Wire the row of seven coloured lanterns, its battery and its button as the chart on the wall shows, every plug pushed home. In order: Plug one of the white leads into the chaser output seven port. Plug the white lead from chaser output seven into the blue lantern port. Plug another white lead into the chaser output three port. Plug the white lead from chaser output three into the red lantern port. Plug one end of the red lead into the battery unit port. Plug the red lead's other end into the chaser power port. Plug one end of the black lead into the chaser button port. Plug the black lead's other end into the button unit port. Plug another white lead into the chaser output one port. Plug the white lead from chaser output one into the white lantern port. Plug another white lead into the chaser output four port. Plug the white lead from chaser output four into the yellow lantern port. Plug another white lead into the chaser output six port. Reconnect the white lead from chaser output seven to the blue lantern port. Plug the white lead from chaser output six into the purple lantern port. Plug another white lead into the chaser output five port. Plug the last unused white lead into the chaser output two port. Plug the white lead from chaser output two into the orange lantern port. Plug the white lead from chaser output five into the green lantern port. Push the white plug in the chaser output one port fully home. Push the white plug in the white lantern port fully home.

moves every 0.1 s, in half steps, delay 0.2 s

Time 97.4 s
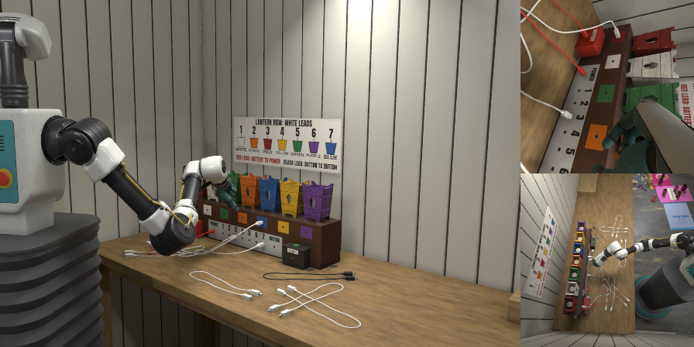C509 R480596652558577525459501591011t515528624i515566626m507543574r490540566l479539559e443592552

B524472442
B523473442
B520476448
B515483462
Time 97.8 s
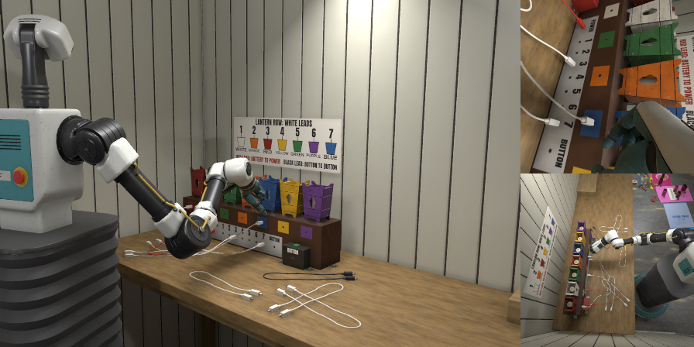C509 R512597635561578515474501597011t515528624i515566626m507543574r490540566l479539559e457592542

B508491480
hold
hold
hold
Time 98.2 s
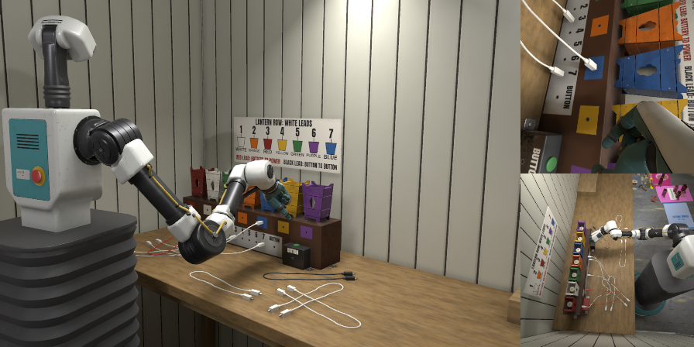C509 R523596626562578511481501598011t515528624i515566626m507543574r490540566l479539559e462592537

hold
hold
hold
hold
